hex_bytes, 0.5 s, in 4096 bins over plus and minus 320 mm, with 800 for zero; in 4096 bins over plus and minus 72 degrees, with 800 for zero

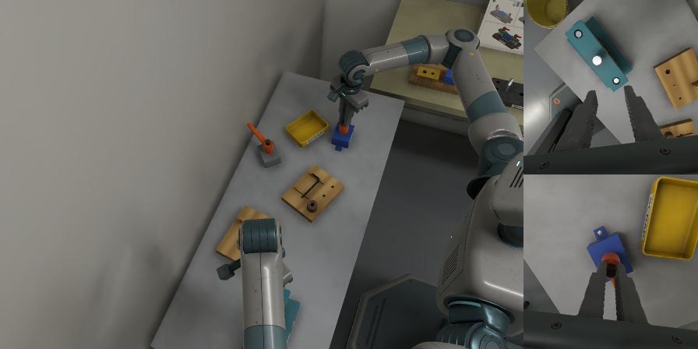R 203 1265 963, 0 100 0, -59 0 81, 13. L -52 1049 338, 0 100 0, -62 0 78, 40. Camera 1370, -5 86 51, 100 6 0

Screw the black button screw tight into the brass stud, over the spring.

8027FE800800800800C9F800800800800800800B05
